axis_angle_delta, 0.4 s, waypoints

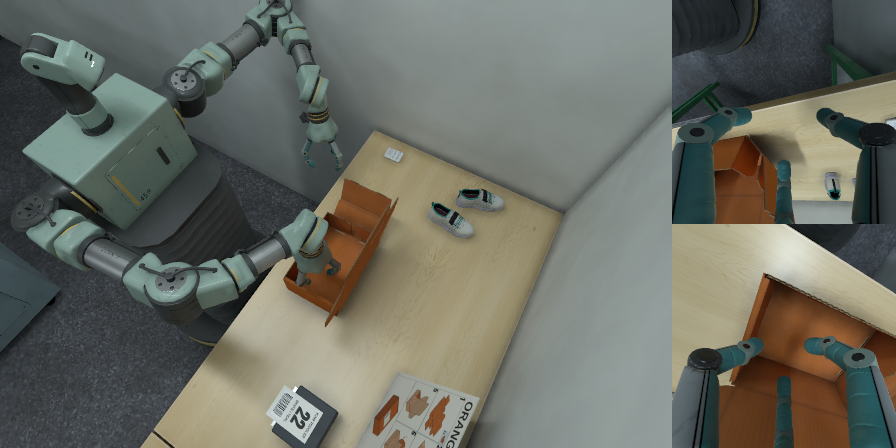R 521 63 123, -1 0 -100, 8 100 0, 54, tips 0 -35 147, 30 17 146, -30 18 147. L 344 393 107, 23 -16 -96, -19 96 -21, 82, tips 0 49 146, 43 -24 147, -43 -25 147. Base. Camera 803 -212 1111, -28 38 -88, 85 53 -4

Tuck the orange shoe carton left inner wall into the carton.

right position: -0.1 2.9 -8.5; rotation: 0.04 -0.06 -1.00 1.9; gripper: 5.6; thumb: 0.0 -0.1 0.0; index: 0.1 0.0 0.0; middle: -0.1 0.1 0.0
left position: 7.2 -0.2 0.0; rotation: -0.05 0.01 -1.00 4.8; gripper: 8.3; thumb: 0.0 0.0 0.0; index: 0.0 0.0 0.0; middle: 0.0 0.0 0.0
base: 0.0 0.0 0.0
